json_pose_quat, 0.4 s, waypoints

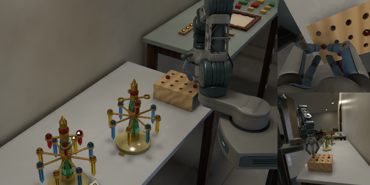R 209 -384 140, 0 0 -100, -18 -98 0, 31, tips 0 -25 158, 25 0 157, 0 25 158, -25 0 157. Base. Camera 561 1347 1142, -4 -85 -53, -100 4 2
{"arm": {"position": [0.209, -0.384, 0.140], "rotation": [0.000, 0.996, -0.089, 0.002], "gripper": 0.031, "thumb": [0.000, -0.025, 0.158], "index": [0.025, 0.000, 0.157], "middle": [0.000, 0.025, 0.158], "ring": [-0.025, 0.000, 0.157]}, "base": [0.000, 0.000, 0.000]}

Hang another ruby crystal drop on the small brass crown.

{"arm": {"position": [0.209, -0.383, 0.118], "rotation": [0.001, 0.996, -0.089, 0.001], "gripper": 0.030, "middle": [0.000, 0.024, 0.157], "ring": [-0.024, 0.000, 0.157]}}
